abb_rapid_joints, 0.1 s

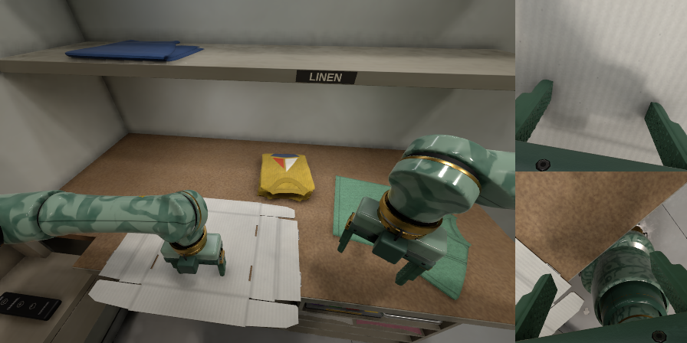R joints 109 50 -96 133 -119 105 -101, 378 -180 142, 0 0 -100, -50 -87 0, 90. L joints 82 45 -91 126 102 -104 117, 385 163 15, 0 0 -100, 4 -100 0, 89. Torso joints 257. Base. Head 6 40. Camera 184 9 501, 76 7 -65, 10 -100 0
T_ROB_R: MoveAbsJ [109.3,49.7,-95.9,132.5,-119.0,105.0,-100.6], vmax, fine, tool0;
T_ROB_R: g_MoveTo 90.1;
T_ROB_L: MoveAbsJ [81.7,45.0,-91.5,125.7,102.3,-103.8,116.7], vmax, fine, tool0;
T_ROB_L: g_MoveTo 89.3;
Set_torso [257.3];
Set_base [0.0,0.0,0.0];
Set_head [5.6,40.2];

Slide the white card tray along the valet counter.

T_ROB_R: MoveAbsJ [109.3,49.8,-95.9,132.4,-118.9,105.0,-100.8], vmax, fine, tool0;
T_ROB_L: MoveAbsJ [81.8,39.8,-92.8,123.9,102.2,-104.6,120.4], vmax, fine, tool0;
T_ROB_L: g_MoveTo 90.6;
Set_base [0.1,0.0,0.0];
